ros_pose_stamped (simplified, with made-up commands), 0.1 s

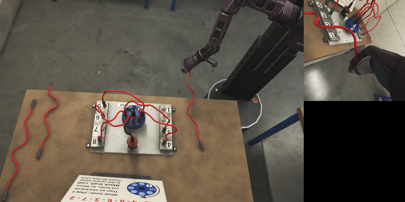R 348 -564 1002, -13 -11 -98, 66 -75 0, 9, tips 12 29 106, 19 49 107, 2 51 108, -8 33 55, -18 33 50. Base. Camera 1124 -652 2069, -44 -4 -90, -26 96 8
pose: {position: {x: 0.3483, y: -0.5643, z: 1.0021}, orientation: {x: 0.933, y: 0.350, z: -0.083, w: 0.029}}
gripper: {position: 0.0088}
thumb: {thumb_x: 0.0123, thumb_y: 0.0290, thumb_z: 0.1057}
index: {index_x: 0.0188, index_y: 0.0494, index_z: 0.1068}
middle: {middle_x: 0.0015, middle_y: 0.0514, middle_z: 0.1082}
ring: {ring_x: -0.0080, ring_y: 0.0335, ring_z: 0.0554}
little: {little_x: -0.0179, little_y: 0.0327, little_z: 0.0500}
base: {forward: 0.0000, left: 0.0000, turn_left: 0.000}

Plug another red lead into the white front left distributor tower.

pose: {position: {x: 0.3492, y: -0.5673, z: 1.0001}, orientation: {x: 0.933, y: 0.350, z: -0.082, w: 0.027}}
gripper: {position: 0.0000}
thumb: {thumb_x: 0.0114, thumb_y: 0.0504, thumb_z: 0.0974}
index: {index_x: 0.0172, index_y: 0.0377, index_z: 0.1030}
middle: {middle_x: 0.0035, middle_y: 0.0385, middle_z: 0.1026}
ring: {ring_x: -0.0080, ring_y: 0.0335, ring_z: 0.0546}
little: {little_x: -0.0174, little_y: 0.0326, little_z: 0.0497}
base: {forward: 0.0043, left: -0.0308, turn_left: 0.027}
